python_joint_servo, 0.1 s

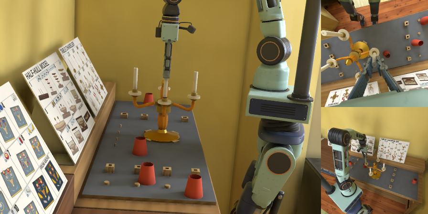R joints 16 12 38 116 -8 55 10, 408 128 1109, 0 1 -100, -28 96 1, 14. Torso joints 439. Base. Camera 8 1759 1418, 24 -94 -26, -96 -26 6
arm.servo_j([0.276, 0.202, 0.662, 2.023, -0.144, 0.959, 0.179])
arm.gripper.move(0.014)
torso.move(0.439)
base.move(0.000, 0.000, 0.000)

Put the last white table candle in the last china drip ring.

arm.servo_j([0.272, 0.211, 0.659, 2.030, -0.151, 0.945, 0.185])
arm.gripper.move(0.008)
